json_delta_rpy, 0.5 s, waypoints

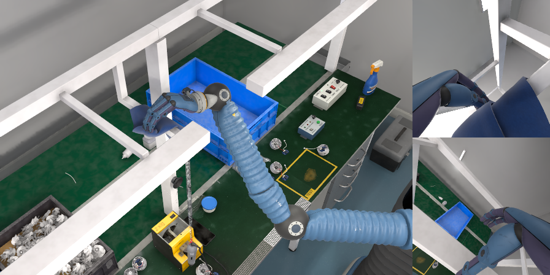R 635 -11 1822, 0 0 -100, 100 0 0, 116, tips 15 -27 139, 23 111 142, 6 111 142, -11 111 137. L 811 818 1613, 23 87 -43, -11 -42 -90, 2, tips 9 -25 144, 17 -42 142, 5 -43 144, -10 -42 138. Camera 85 1394 2543, 45 -51 -73, -75 -66 0

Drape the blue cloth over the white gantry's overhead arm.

{"right": {"position": {"x": -1.3, "y": -0.3, "z": 0.5}}, "left": {"position": {"x": -0.6, "y": 0.7, "z": -11.6}, "rotation": {"roll": 0.0, "pitch": -0.1, "yaw": 0.0}, "grip": 0.00, "thumb": {"thumb_x": 6.9, "thumb_y": -23.2, "thumb_z": -0.2}, "index": {"index_x": 0.9, "index_y": 14.1, "index_z": -7.2}, "middle": {"middle_x": -0.2, "middle_y": 9.0, "middle_z": -5.3}, "ring": {"ring_x": 0.0, "ring_y": 0.1, "ring_z": 0.0}}}
